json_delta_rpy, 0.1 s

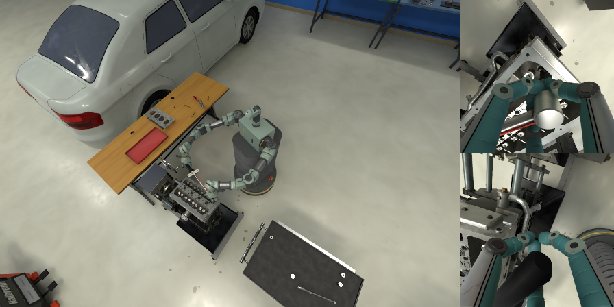R 673 -210 926, 26 12 -96, -96 -6 -27, 3, tips 0 -12 148, 9 5 147, -5 -1 144. L 651 201 958, 14 7 -99, -5 100 6, 5, tips 0 17 143, 4 6 139, 3 -7 139. Base. Camera 713 737 2515, -24 -44 -87, -79 60 -9

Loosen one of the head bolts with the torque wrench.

{"right": {"grip": 0.09, "middle": {"middle_x": -1.0, "middle_y": 0.7, "middle_z": 1.0}}, "left": {"position": {"x": -0.4, "y": -0.1, "z": 0.1}, "rotation": {"roll": 0.0, "pitch": 0.2, "yaw": 0.1}, "grip": 0.17}}
